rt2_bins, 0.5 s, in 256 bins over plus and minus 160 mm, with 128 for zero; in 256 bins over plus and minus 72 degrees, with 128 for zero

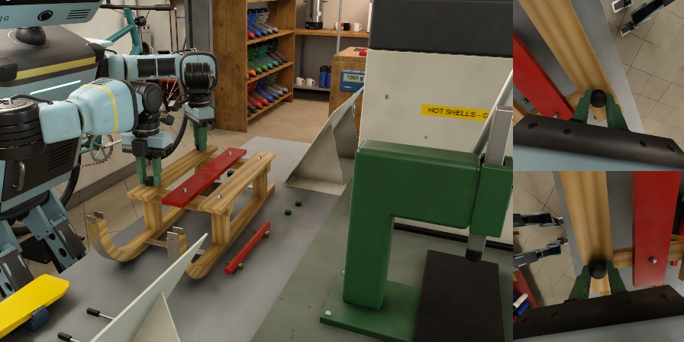R 440 -25 981, 0 1 -100, 99 13 0, 28. L 427 254 983, 0 0 -100, -79 61 0, 26. Base. Camera 1095 -905 1436, -36 85 -38, 92 39 1

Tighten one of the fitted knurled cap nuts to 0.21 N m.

0 128 129 128 128 129 63 254 128 128 128 128 128 26 255 128 128 128
